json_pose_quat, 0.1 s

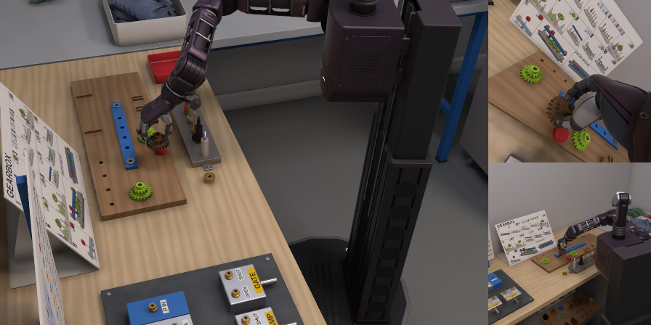R 541 77 108, -1 0 -100, 96 29 -1, 30, tips 13 15 104, 20 57 105, 6 60 105, -8 35 47, -18 35 43. Base. Camera 362 1374 1131, -3 -76 -65, -100 1 3
{"arm": {"position": [0.541, 0.077, 0.108], "rotation": [0.002, -0.594, -0.804, 0.005], "gripper": 0.030, "thumb": [0.013, 0.015, 0.104], "index": [0.020, 0.057, 0.105], "middle": [0.006, 0.060, 0.105], "ring": [-0.008, 0.035, 0.047], "little": [-0.018, 0.035, 0.043]}, "base": [0.000, 0.000, 0.000]}

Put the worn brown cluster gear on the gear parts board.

{"arm": {"position": [0.545, 0.083, 0.059], "rotation": [0.000, -0.594, -0.804, 0.000], "gripper": 0.015, "thumb": [0.013, 0.033, 0.101], "index": [0.019, 0.051, 0.104], "middle": [0.005, 0.049, 0.102], "ring": [-0.009, 0.035, 0.047]}}
